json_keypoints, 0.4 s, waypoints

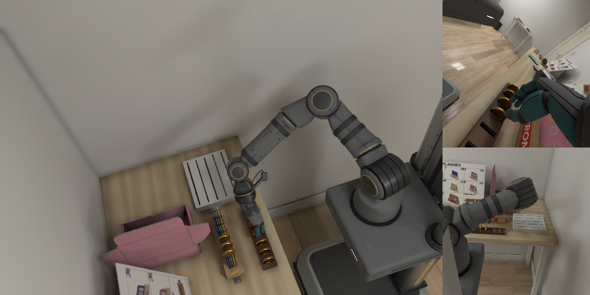R 409 -73 872, 0 7 -100, 1 100 7, 15, tips 12 26 105, 18 53 105, 3 54 106. Base. Camera 544 518 2195, -7 -57 -82, -95 28 -12
{"arm": {"points": [409.2, -81.8, 991.2, 408.7, -90.9, 870.3, 408.9, -56.0, 872.8], "thumb": [12.5, 25.7, 104.9], "index": [17.9, 52.8, 104.9], "middle": [3.0, 53.6, 105.6]}, "base": [0.0, 0.0, 0.000]}

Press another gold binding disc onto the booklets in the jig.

{"arm": {"points": [409.1, -81.8, 973.2, 408.7, -91.5, 852.3, 409.0, -55.4, 854.8], "thumb": [12.3, 25.8, 104.9], "index": [17.8, 52.3, 104.7], "middle": [3.6, 54.2, 105.3]}, "base": [-0.3, 0.4, 0.000]}
